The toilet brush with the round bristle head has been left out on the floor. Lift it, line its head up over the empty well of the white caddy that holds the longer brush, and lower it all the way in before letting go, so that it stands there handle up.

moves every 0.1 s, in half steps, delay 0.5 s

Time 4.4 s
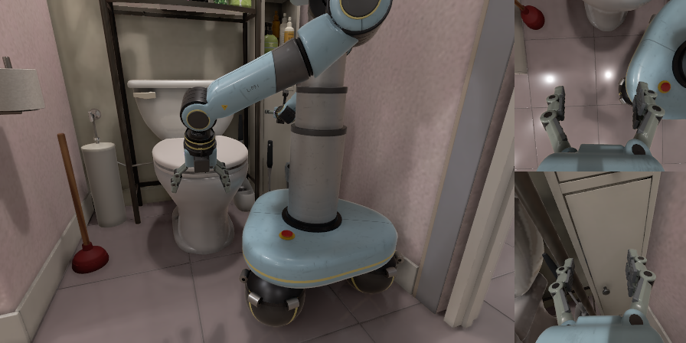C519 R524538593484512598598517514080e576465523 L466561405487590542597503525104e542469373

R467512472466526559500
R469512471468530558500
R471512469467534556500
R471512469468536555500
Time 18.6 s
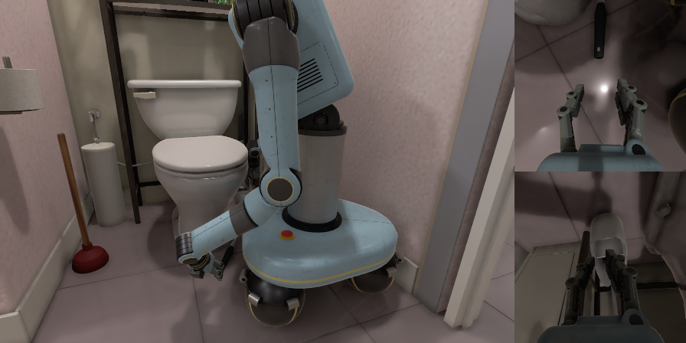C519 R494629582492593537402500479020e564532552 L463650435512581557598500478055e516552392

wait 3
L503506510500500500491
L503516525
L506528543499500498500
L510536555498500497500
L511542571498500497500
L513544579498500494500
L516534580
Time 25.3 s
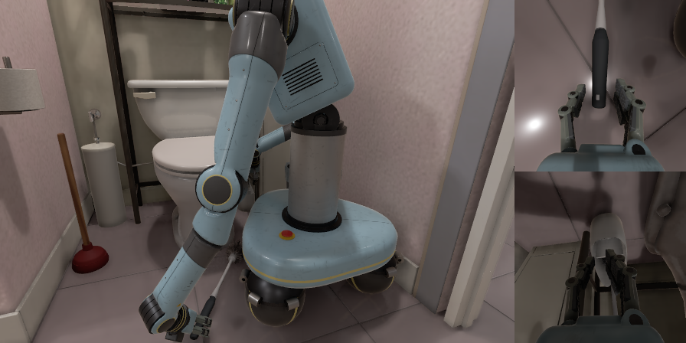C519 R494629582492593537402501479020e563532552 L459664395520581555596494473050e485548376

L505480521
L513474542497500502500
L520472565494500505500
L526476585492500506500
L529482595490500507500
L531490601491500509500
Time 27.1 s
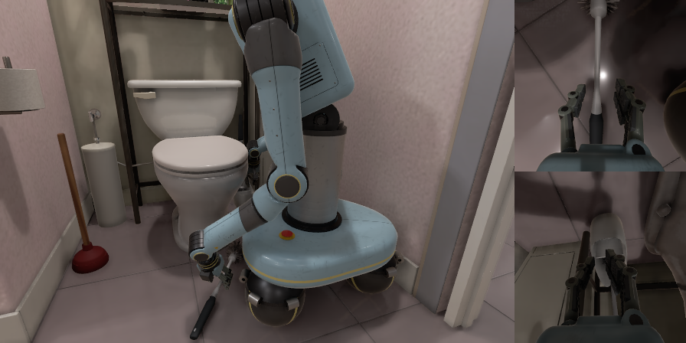C519 R494629582492593537402501479020e563532551 L470656432512590543596499474050e520551396

L501522522504498499500
L502524523506498498500
L501520522
L502516516504500499486
L502514516
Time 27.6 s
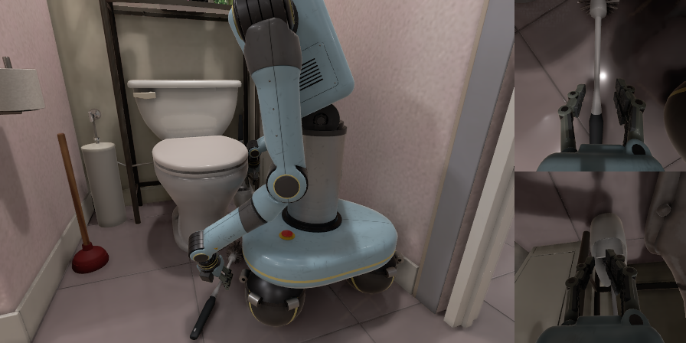C519 R494629582492593537402501479020e563532551 L470657433512589543596499474050e519551397

L504512512503498500500
L501506509
L502502503500500500500
hold
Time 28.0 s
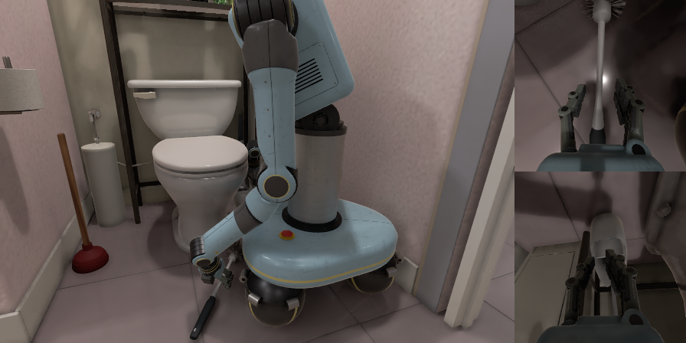C519 R494629582493593537402501479020e563532552 L470662438513588547597500475050e514552399

L500498500500500500464
hold
hold
hold
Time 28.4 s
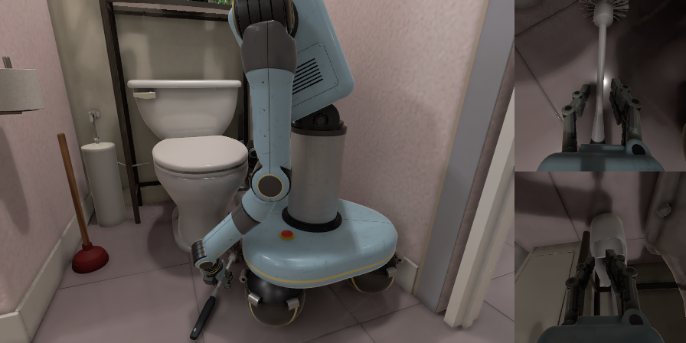C519 R494629582493593537402501479020e563532552 L470664441512587549597500476036e511552400

hold
hold
hold
hold
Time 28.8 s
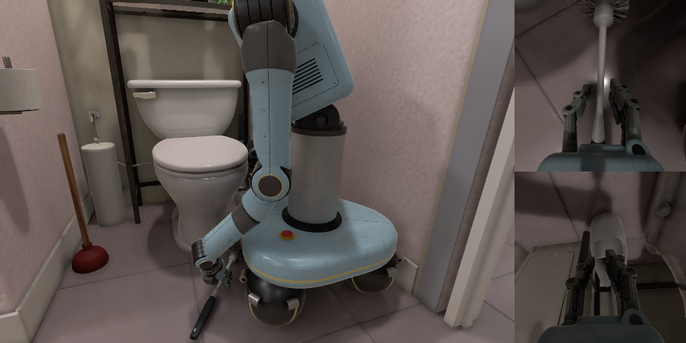C519 R494629582492593537402501479020e563532552 L470664441512587548597500475022e511552400

L496492488
L491484474
L483476453
L475470434
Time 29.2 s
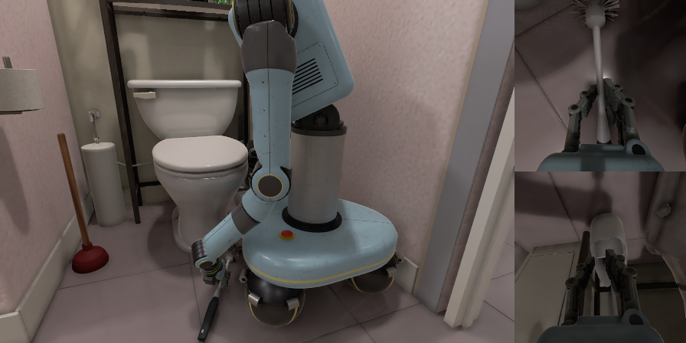C519 R494629582492593537402501479020e563532552 L470664441512587548597500475008e511552400

L468466417
L461464412
L457462410
L453460411
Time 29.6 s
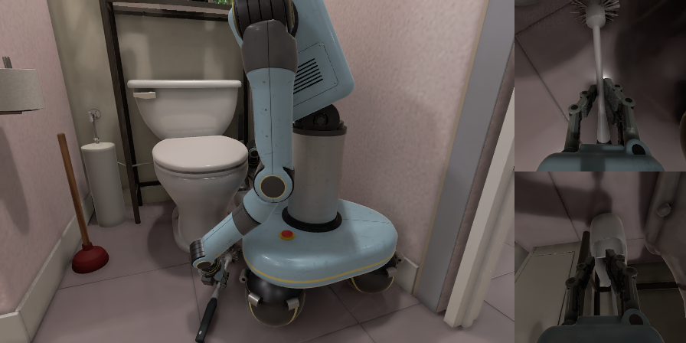C519 R494629582492593537402501479020e563532551 L468661435512587548597500475008e513552397

L448458414
L447456420
L449456429
L454458440
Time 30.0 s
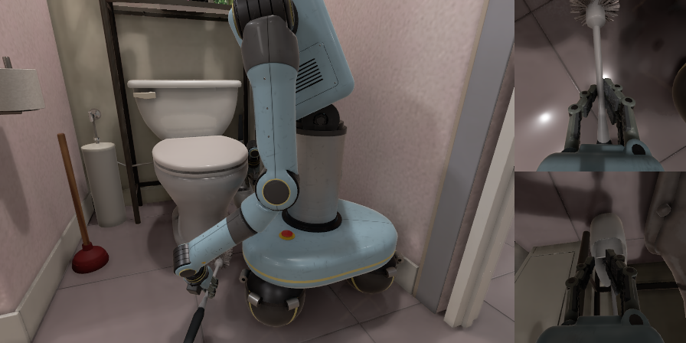C519 R494629582492593537402501479020e563532551 L462655419512587548597500475008e514552387

L464468457
L473478473
L486488488
hold
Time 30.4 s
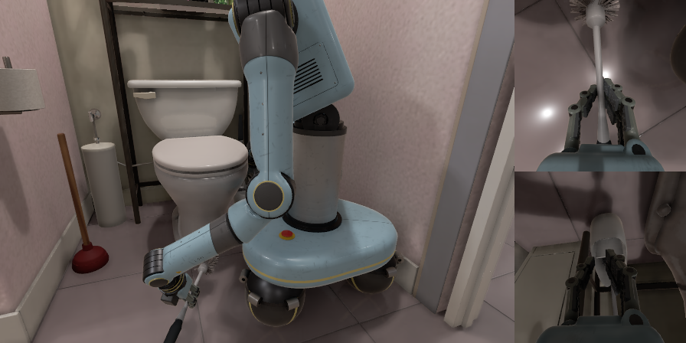C519 R494629582492593537402501479020e563532551 L451646402512587548597500475008e510550374

L502500499
hold
hold
R498494501 L498494501
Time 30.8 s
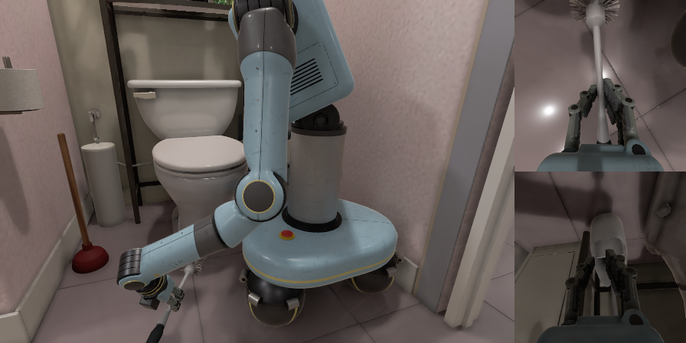C519 R494629582493593537402501479020e563532551 L444640393512587548597500475008e505548366

R497486500e500490500 L497484500e500488500
R497478500e500482497 L497476500e498476501
R498470501501500502500e501474494 L497468500503500500500e497468502
R498462501e504468495 L498462501e500462503
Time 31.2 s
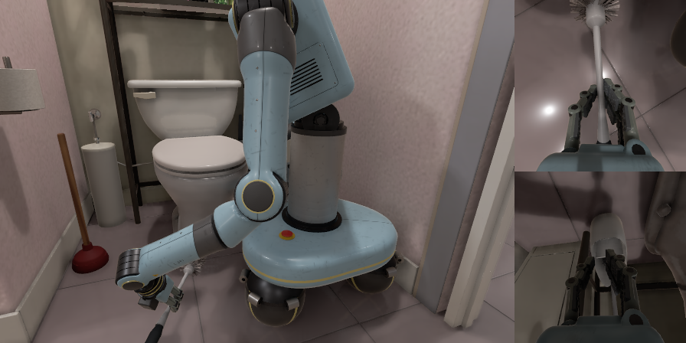C519 R494629582493593537402501479020e563532551 L444640393512587548597500475008e505548366

R497454500e503464498 L498452501501500502500e503458500
R499448498e506460501 L498446501e506456501
R500448500e507458503 L498446501e504456499
R500454500e504462499 L499452498e501458502
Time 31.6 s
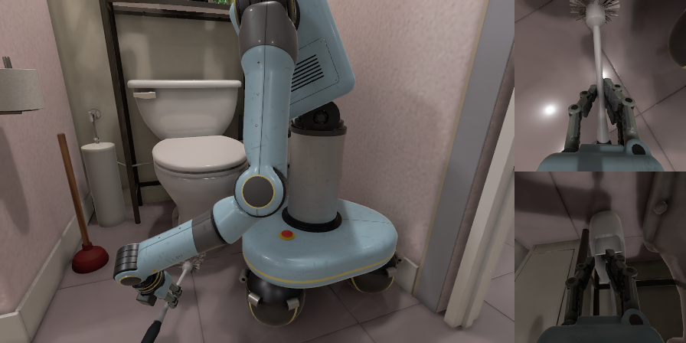C519 R493625582492593537402500479020e564530552 L444636393512587548597500475008e505545366

R500460500e503464498 L500458500e500458503
R500460500e503464498 L500460500e500458503
R500460500e502464496 L500460500e498458504
R500458500500500500500e504464495 L500458500e500458503
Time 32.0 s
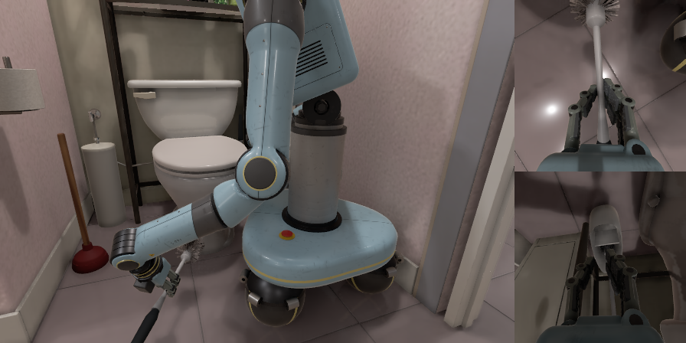C519 R493615582492592537402500478020e565523551 L443626393511587549597501475008e505537366

R501458502e502464496 L500458500e500458503
R501458502e503462498 L501456502e501458502
R500458500e502464496 L501456502e500458503
R500458500e501464494 L500458500e498456504
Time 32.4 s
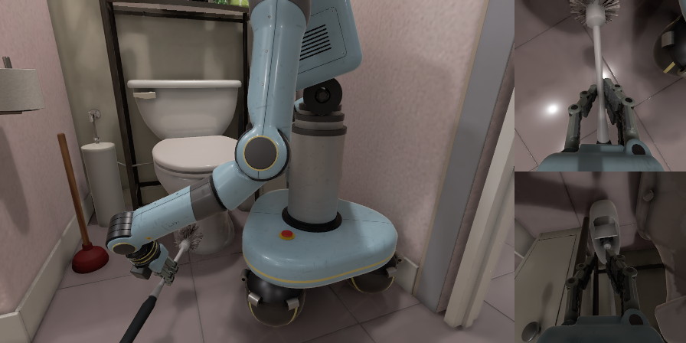C519 R492606582492592537402500478020e565515551 L443617393511587548597501475008e505528366

R502458499e502462496 L502458499e500456503
R502458499e502462496 L500458500e500456503
R502460499e502464496 L500458500e498456504
R501460502e501464494 L500460500e498456504
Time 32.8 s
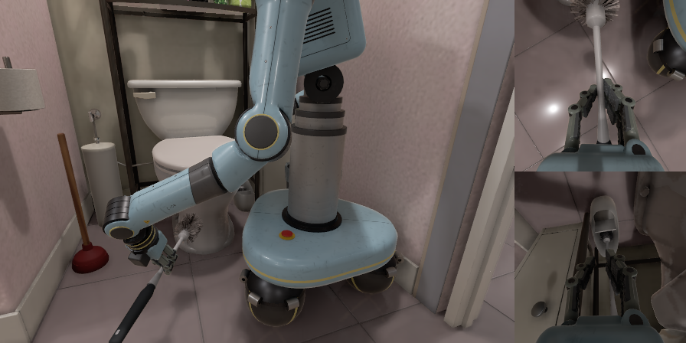C519 R492597582491593537402500478020e566507550 L443608393511587549597501475008e505519367

R500458500e502462496 L502458499e500456503
R500458500e502462496 L502458499e500456503
R502458499e502462496 L502456499e500456503
R502458499e502462496 L502456499e500456503
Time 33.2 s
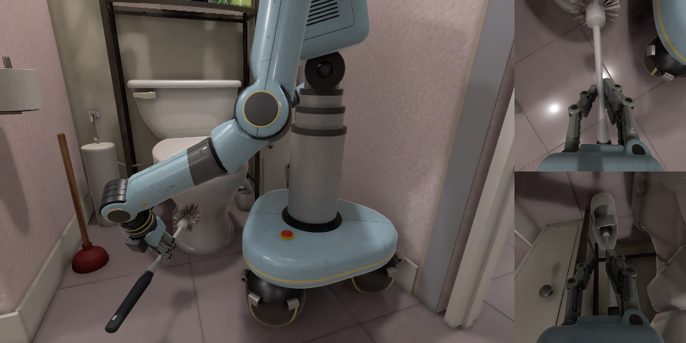C519 R493588582491592537402500478020e567499549 L443599393511587549597501475008e505510368

R502458499e500462497 L502456499e500456503
R501458502e500462497 L503458500e498456504
R501456502e500460497 L501456502e498454504
R502456499e500460497 L500456500e497454502
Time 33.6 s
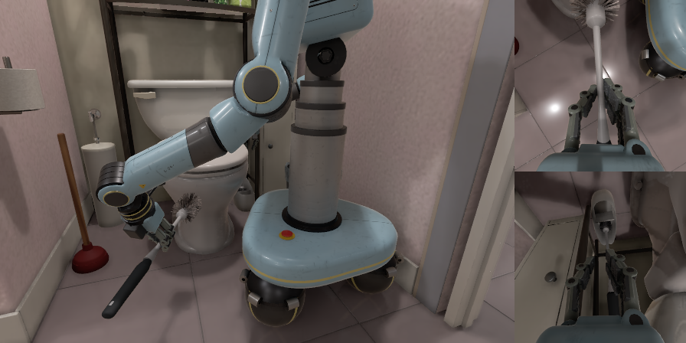C519 R493580582491592537402500478020e567491548 L443591393511587549597501475008e505501368

R502460499e499462496 L502458499e495454504
R503458500e499460496 L502458499e497454502
R503456500499500498500e500460497 L501456502500500497500e497454502
R502460499e500462497 L503458500e495456504
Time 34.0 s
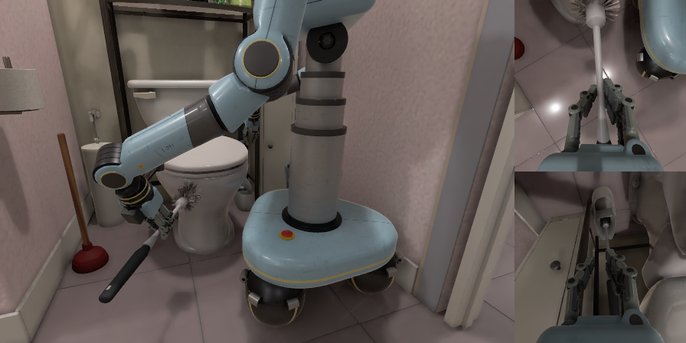C519 R493570582491592537402500478020e567481547 L443581393511587548597501475008e505489369

R502468499e497466492 L502466499e494456505
R502474499e496468491 L502476499e489458505
R503482500e497480492 L501484502e492472506
L503490500e500488503
